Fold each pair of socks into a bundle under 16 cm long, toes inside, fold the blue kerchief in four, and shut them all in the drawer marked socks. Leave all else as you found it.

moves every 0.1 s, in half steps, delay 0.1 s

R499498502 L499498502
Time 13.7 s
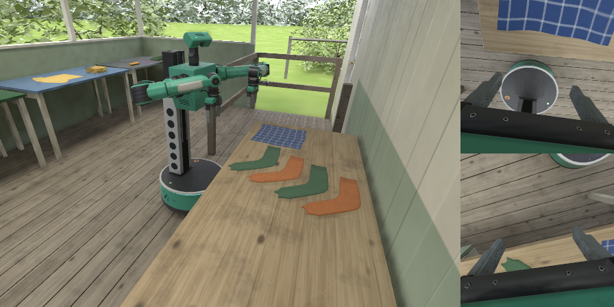C528 R477625593499600500542500591110e388584569 L539627679500600500459500409110e563583769

B501498500
B504493500
B508486500
B512478500
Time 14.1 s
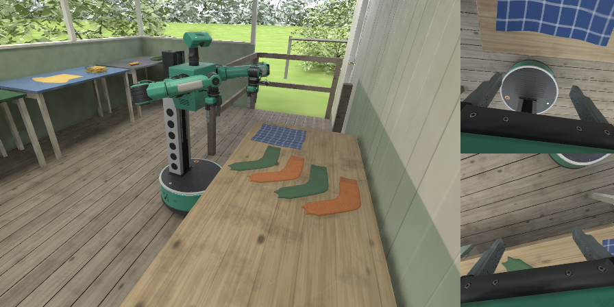C528 R477624591499600500542500591110e388584567 L539627677500600499459500409110e564583767

B516471500
B520466500
R498498501 B523460500
B525455500
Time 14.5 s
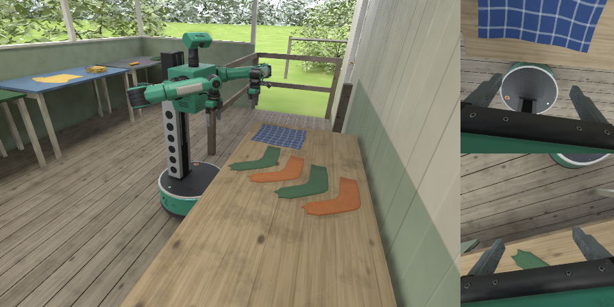C528 R479625575499600500542500591110e390583554 L540627662500600500459500409110e565583753

B528450500
B530447500
B532444500
B533441500
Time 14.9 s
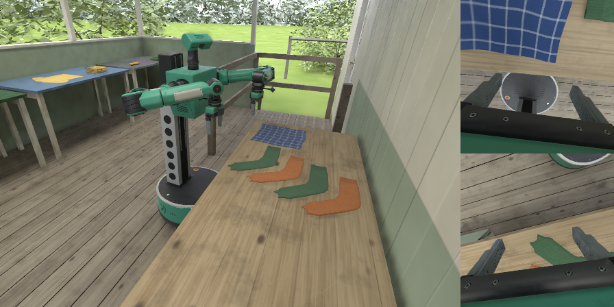C528 R481625550499600500542500591110e392584529 L543627636500600500459500409110e567583728

B534440500
B534440500
B534441500
L498498506 B534441500
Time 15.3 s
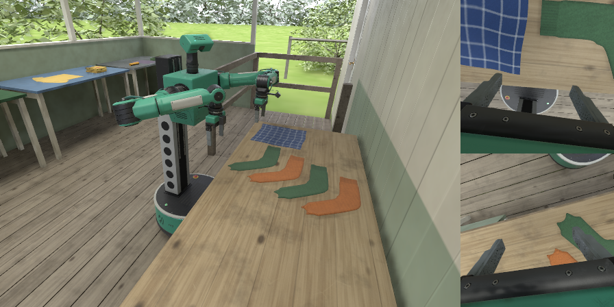C528 R484625519499600501542500591110e395584499 L545627605500600500459500409110e570583698

B532443500
B530446500
B529449500
B526454500
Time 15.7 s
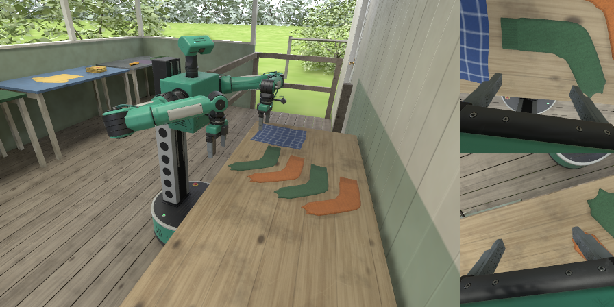C528 R486625491499600500542500591110e397583470 L548627577500600500459500409110e572583670

B523459500
B520465500
B517471501
B513478500
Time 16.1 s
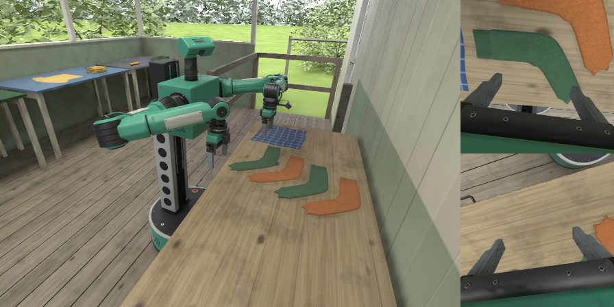C528 R488625471499600501542500591110e399583448 L550627557500600500459500409110e574583648

B509484500
B505491500
hold
hold
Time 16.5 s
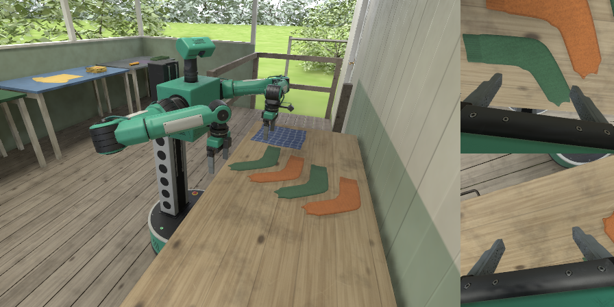C528 R489625464499600501542500591110e401583440 L551627550500600500460500409110e575583640

hold
hold
hold
R528508510500510500460 L525508499500498500460
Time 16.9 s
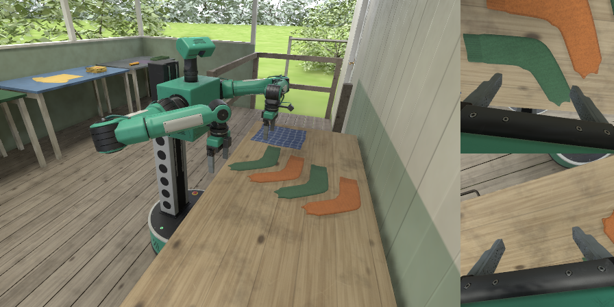C528 R489625464499600500542500591110e400583440 L551627550500600500460500409110e575583640

R560518523500520500460 L555518496500496500460
R587528530500528500460 L582530495500496500460
R601536532500534500462 L594534490500496500460
R607538533501536498500e619450505 L598536489500496500471
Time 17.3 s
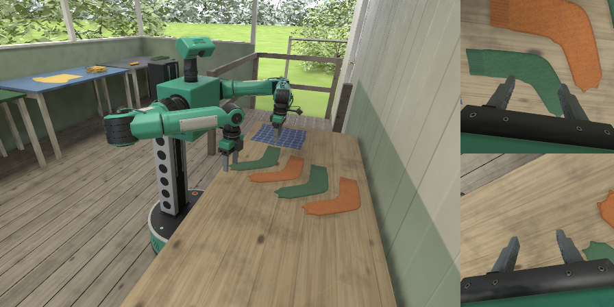C528 R504630469499600500556500583050e413576439 L564632549500600500462500408059e576586641

R607538535501536498500e621458512 L596536489498494499500
R607536535499536498500e623470519 L598534489499494498500
R608538536499536498500e622484523 L601534488499494498500
R609538534501538498500e621494529 L601534488
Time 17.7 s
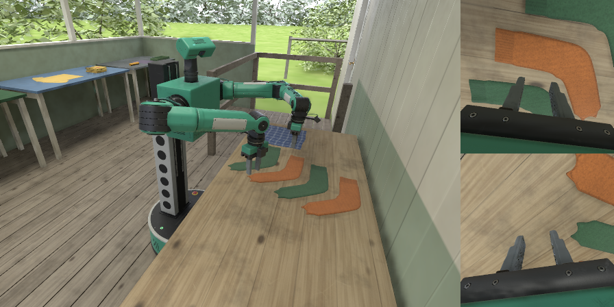C528 R527639476499600500577501564040e439567441 L586640546499600500466500406040e576591639

R609536534501538498500e619498536 L599534487501496498500
R603534532501534498500e611506540 L594534488501494498500
R595532530501532498500 L588530491499494498500
R580528526499528498500 L573524491
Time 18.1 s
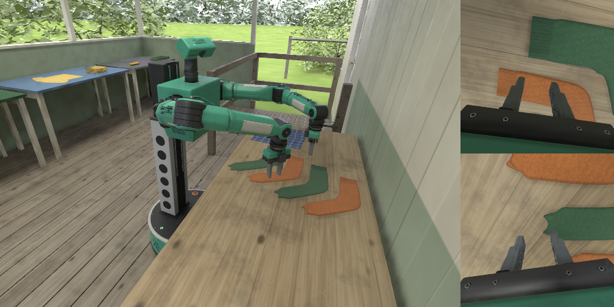C528 R551648483499600501591501541040e464566449 L608648544499600501470500405040e575595632

R563520521499522498500 L556518492498498499500
R534508511 L530508496
R509500505
hold
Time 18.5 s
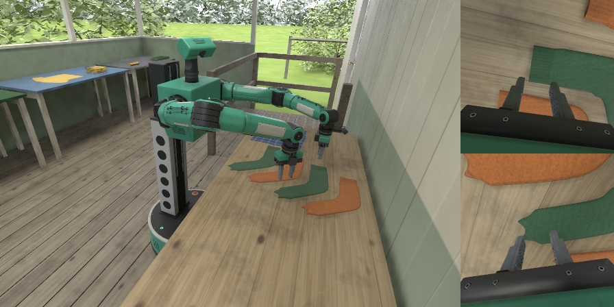C528 R562652486500600500596500529040e477569455 L619652542499600500471500404040e573598625

L498496501501500498500
hold
hold
hold
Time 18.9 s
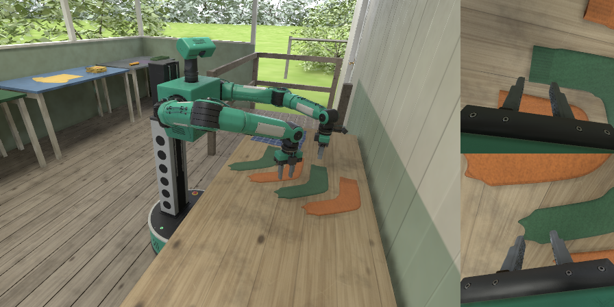C528 R562652486500600500596500530040e477569455 L619652542500600500471500404040e573598624

L495496503
R498496501
hold
hold
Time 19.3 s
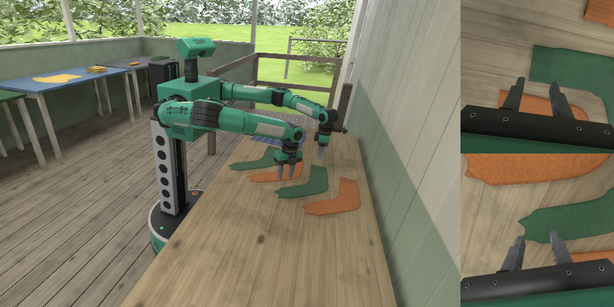C528 R562652486500600500596500530040e477569455 L618652542500600500471500404040e573598625

hold
R503524497 L502522494e496506478
R506550491e520528503 L506548487
R509562488e524530504 L506562485
R509558490500498500500 L503560488
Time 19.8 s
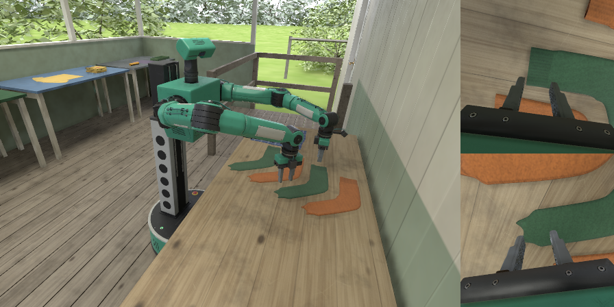C528 R563657485500600500596500530040e479572455 L619657541500600500471500404040e573599622

R501550496 L499552496
R498534501 L500534500498498499500
R498516501 L497516503
hold
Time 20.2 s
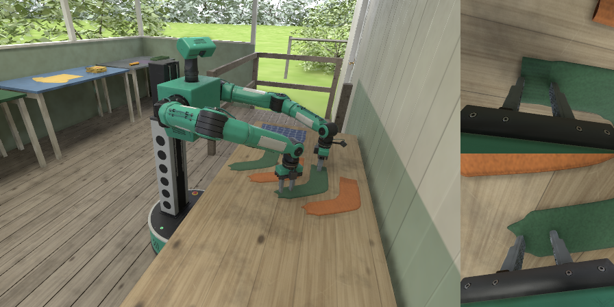C528 R564668483500600500595500531040e481577455 L620669539500600500472500404040e571605619

hold
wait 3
R499500502
R499504502 L498504501
R499506502
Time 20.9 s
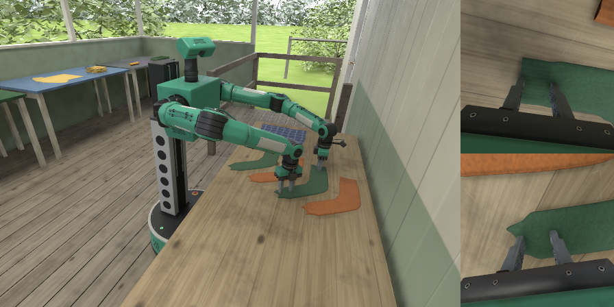C528 R564669483500600500595500531040e482578455 L620669539500600500472500404040e571605619

R499504502
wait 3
R499502502
hold
R499502502
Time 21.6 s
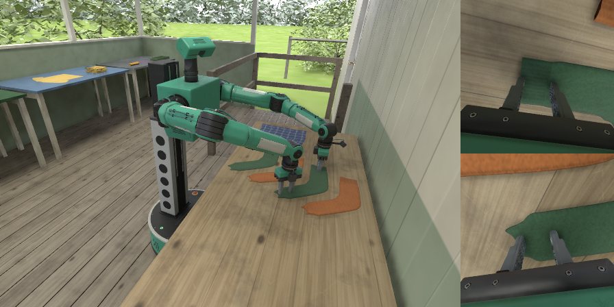C528 R564671483500600500595500531040e482579455 L620669539500600500472500404040e571605619

R499504502 L498506501
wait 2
R499504504500500500490 L497504503500500500490
R499504504500500500490 L497504503500500500490
R497504503500500500490 L497504503500500500490
R498504501500500500490 L497504503499500502490
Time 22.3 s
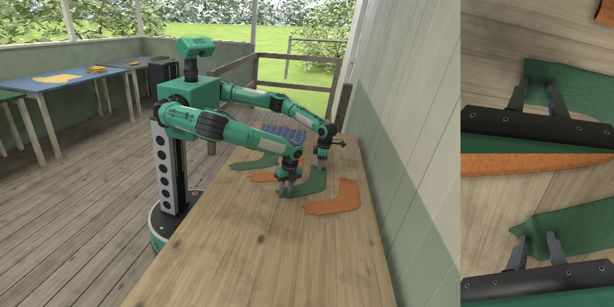C528 R564671484500600500595500530031e482579456 L620669539500600500472500404030e571605619

R498504501500500500490 L498504501499500502490
R498504501500500500490 L498504501500500500490
R498504501499500502490 L497504503500500500490
R498504501499500502494 L497504503500500500494
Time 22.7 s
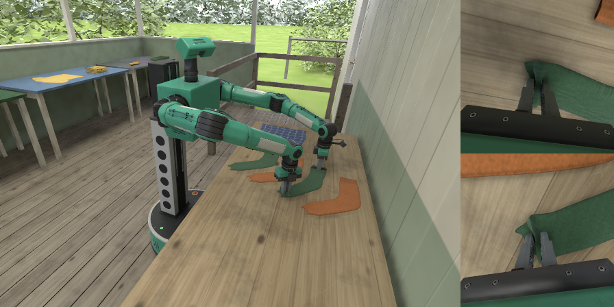C528 R564671484500600500595500530011e482579455 L620669539500600500472500404011e571605619

R498504501500500500495 L497504503500500500494
hold
hold
R505476505 L493480496
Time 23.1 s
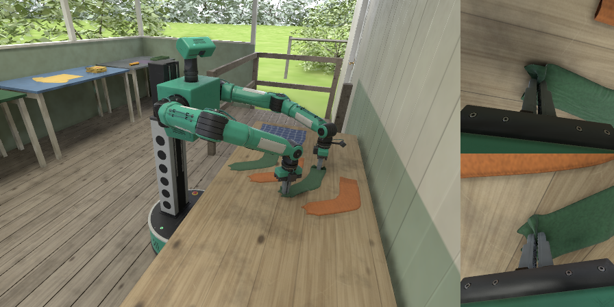C528 R564671484500600500595500530004e482579455 L620669539500600500472500404003e571605619

R509444513 L486454490
R502414523 L476424498
R485404531 L469410516
R468408543e482450504 L461410537e516456550
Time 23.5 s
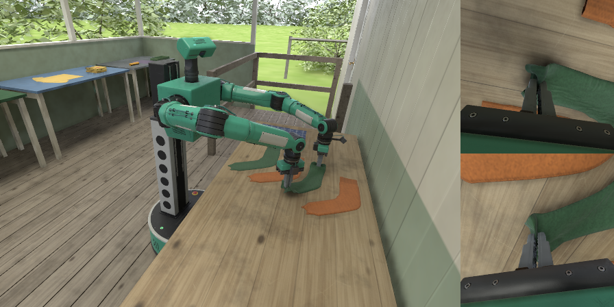C528 R565660486500600500595500530004e481574456 L617660538500600500472500404003e572601620

R453424551e477450502 L453424551e515460566
R440450562 L443450565499502502500e515476583
R431474572499502502500 L436474576e511490588
R425490577e485484500 L431490579501502502500
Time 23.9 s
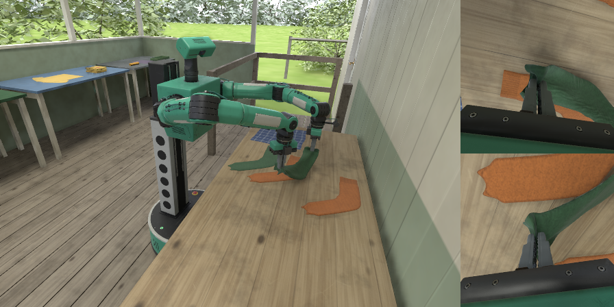C528 R556644497501600500595499530004e475563456 L607644548501600499471500404003e576592636

R423498579499502502500e493482502 L429496580
R425496579502502501500e497478505 L429496580500502500500
R425504577502502501500e502486509 L431504581501502502500
R428516574e511490511 L434516575501502502500
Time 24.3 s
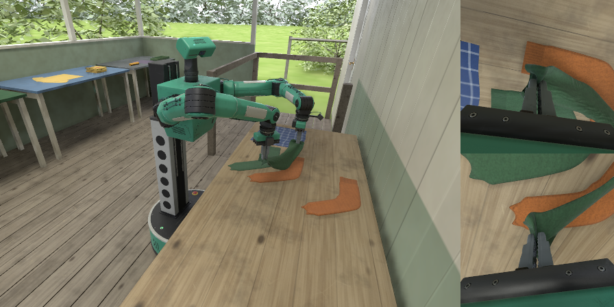C528 R539643514500600500596500529004e472558456 L592642565501600500470500405003e576591657

R432534569 L436534570e490526566
R441558557 L443560559
R451574545499502502500e542526512 L450576547
R454574539e549524517 L452576541
